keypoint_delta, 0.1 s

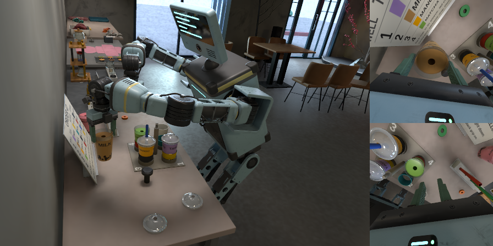R -209 540 1211, 2 100 6, -96 0 28, 31. L -274 572 938, 0 100 1, 68 -1 73, 79. Base. Camera 784, 5 46 89, 99 -10 0

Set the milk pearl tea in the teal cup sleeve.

R468500544503500506503501504 L504486552499499493500499505 B500500500
